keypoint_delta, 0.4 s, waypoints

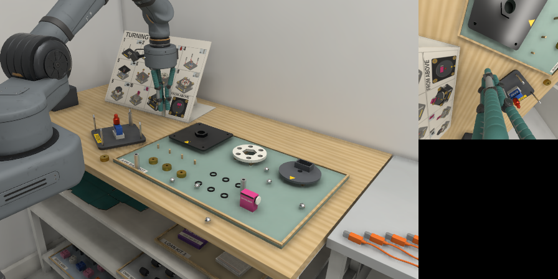R -148 430 1149, 1 100 1, 44 1 -90, 12. Camera 1319, 0 43 90, 100 -1 0

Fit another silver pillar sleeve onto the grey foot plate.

R344452480505500486494499507
